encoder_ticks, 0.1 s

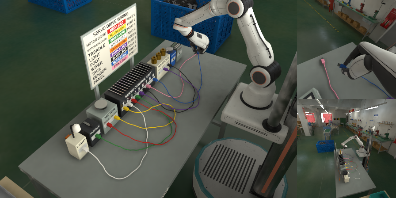R joints 14 31 97 -63 91 132, 530 -282 98, 11 -24 -96, -88 -48 1, 1, tips 21 49 176, 23 80 178, 9 63 90, -14 59 80, -31 59 73. Torso joints 516. Base. Camera -27 1218 1095, 40 -62 -67, -85 -53 -1
2210,2406,3150,1330,3086,3545,1,21,49,176,23,80,178,9,63,90,-14,59,80,-31,59,73,516,0,0,2048

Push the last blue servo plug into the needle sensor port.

2184,2375,3198,1319,3026,3533,0,23,68,170,26,60,170,9,64,90,-14,60,80,-30,59,72,516,0,0,2048
